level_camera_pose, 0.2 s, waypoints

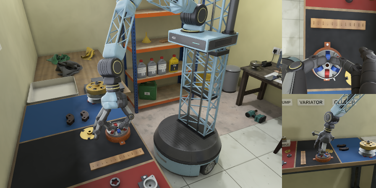R -119 566 721, 7 95 -30, -94 -4 -34, 7, tips 0 -18 158, 30 100 174, 0 12 160, -30 100 174. Camera 616, -1 47 88, 100 2 0
R470642430507595470406496466007t500500500i500500500m500500500r500500500

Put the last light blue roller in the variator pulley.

R471642430503595469406492466000t500503498i500501499m500493496r500501500
